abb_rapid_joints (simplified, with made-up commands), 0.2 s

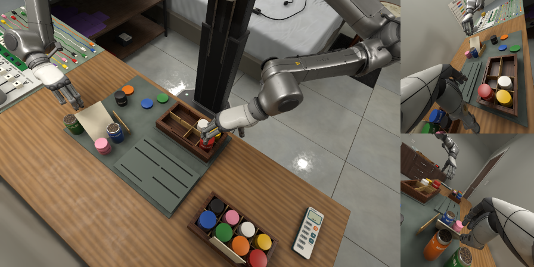R joints 75 42 -124 68 37 44 40, 696 -112 145, 8 43 -90, 13 89 43, 19, tips 16 33 134, 25 68 136, 7 68 135, -11 43 71. L joints 7 77 -28 127 68 -44 -2, 490 360 183, 0 0 -100, -69 72 0, 104, tips 9 10 133, 25 -112 135, 6 -113 135, -11 -113 131. Torso joints 861. Base. Camera 858 465 770, -47 -24 -85, -59 80 10
T_ROB_R: MoveAbsJ [75.4,42.1,-123.5,68.2,37.1,43.7,39.8], v10, fine, tool0;
T_ROB_R: g_MoveTo 19.2;
T_ROB_R: Set_thumb [15.7,32.9,133.8];
T_ROB_R: Set_index [25.5,68.3,135.9];
T_ROB_R: Set_middle [6.7,68.3,135.3];
T_ROB_R: Set_ring [-10.7,42.9,71.3];
T_ROB_L: MoveAbsJ [6.9,76.9,-28.0,126.5,68.3,-44.3,-2.5], v10, fine, tool0;
T_ROB_L: g_MoveTo 103.7;
T_ROB_L: Set_thumb [8.8,9.9,133.1];
T_ROB_L: Set_index [24.9,-112.4,134.9];
T_ROB_L: Set_middle [6.5,-112.6,135.3];
T_ROB_L: Set_ring [-11.4,-113.3,131.3];
Set_torso [860.6];
Set_base [0.0,0.0,0.0];

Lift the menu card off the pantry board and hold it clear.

T_ROB_R: MoveAbsJ [75.4,42.2,-123.5,68.3,37.0,43.7,39.8], v10, fine, tool0;
T_ROB_R: Set_thumb [15.8,32.7,133.7];
T_ROB_R: Set_index [25.4,68.2,135.9];
T_ROB_R: Set_middle [6.5,68.5,135.8];
T_ROB_R: Set_ring [-10.6,42.9,71.5];
